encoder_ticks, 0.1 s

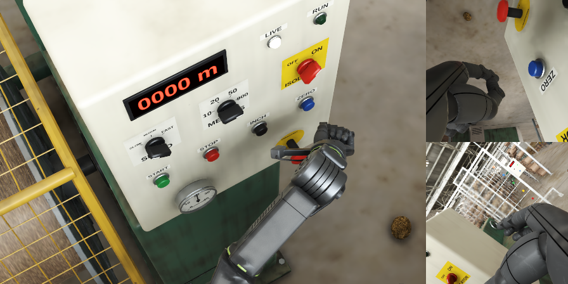R joints 30 59 8 144 -107 44 -63, 394 -144 1396, 14 98 12, 99 -14 1, 81, tips 13 -10 103, 18 89 104, 3 90 105, -11 90 102, -24 88 86. L joints 68 74 -32 136 -91 71 42, 455 202 1307, 89 -45 0, 9 18 98, 0, tips 27 -65 79, 25 -92 102, 4 -34 54, -8 -32 49, -18 -31 46. Torso joints 809. Camera -67 485 2349, 45 -5 -89, -25 -96 -8
2388,2714,2137,3687,835,2553,1333,81,13,-10,103,18,89,104,3,90,105,-11,90,102,-24,88,86,2821,2895,1680,3593,1013,2850,2522,0,27,-65,79,25,-92,102,4,-34,54,-8,-32,49,-18,-31,46,809

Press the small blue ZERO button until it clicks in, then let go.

2388,2714,2137,3687,835,2553,1333,81,13,-10,103,18,89,104,3,90,105,-11,90,102,-24,88,86,2828,2897,1696,3567,1088,2858,2463,0,27,-65,80,24,-92,102,4,-34,54,-8,-32,49,-18,-31,47,808
